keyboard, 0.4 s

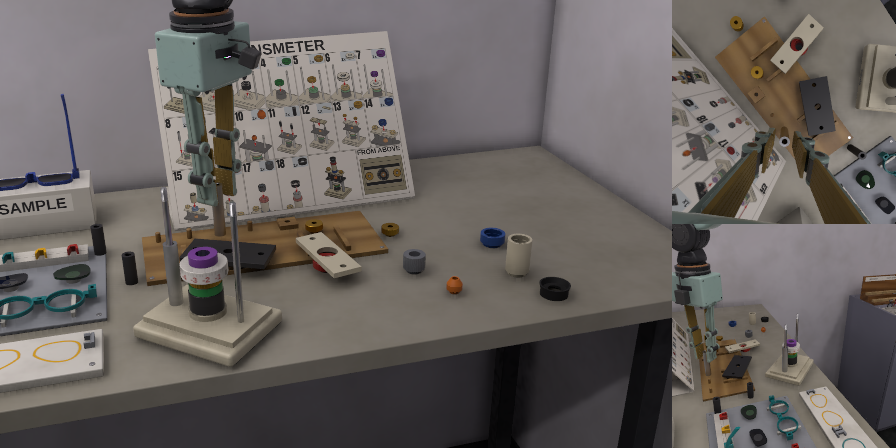R -190 454 1125, 0 100 0, -50 0 -87, 35. Base. Camera 547, 0 42 91, 100 1 0

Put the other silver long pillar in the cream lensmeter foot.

> j1 x35
